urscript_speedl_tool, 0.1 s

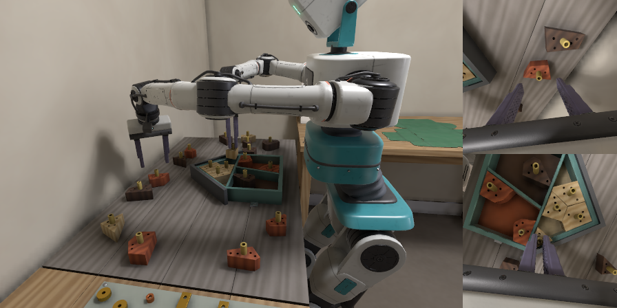R -9 348 935, 1 99 -17, -100 0 -4, 12. L -285 358 830, -12 95 28, -93 0 -37, 72. Base. Camera 452, -2 38 92, 100 4 0

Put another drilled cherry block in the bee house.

speedl(in_tool([-0.005, -0.001, 0.029, 0.00, 0.00, 0.00]), a=5) # right
rq_move(255) # right
speedl(in_tool([0.024, -0.005, 0.100, 0.00, 0.00, 0.00]), a=5) # left
rq_move(111) # left
set_base([0.000, 0.000, 0.00])
